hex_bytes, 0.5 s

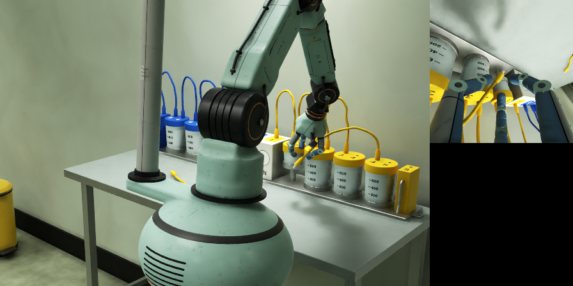R 272 523 1780, -15 88 46, -81 -37 45, 35, tips 0 -26 146, 22 13 147, -22 13 147. Base. Camera 676, 0 27 96, 100 0 0

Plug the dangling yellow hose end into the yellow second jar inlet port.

75C7EEA1F75481A723C08800800800800800800800800800800800800
